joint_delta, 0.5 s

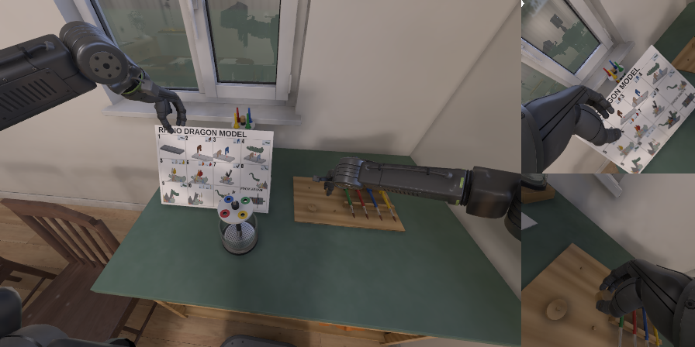R joints 94 38 -115 96 49 -56 85, 600 -169 894, 1 0 -100, 99 -12 1, 15, tips 12 23 105, 21 50 105, 5 53 106, -9 34 52, -18 33 47. L joints 124 65 -104 105 89 -70 31, 534 290 1151, 0 0 -100, -98 17 0, 26, tips 13 -20 104, 20 -59 105, 5 -58 105, -8 -34 56, -18 -33 50. Torso joints 720. Base. Camera 136 12 1395, 71 10 -69, 14 -99 0

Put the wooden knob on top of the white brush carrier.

R583451548629577444445485t501506498i499498499m500496499r500501499l500501499 L501500499500500501500500t500501500i500501500m500500500r500500500l500500499 B500500500
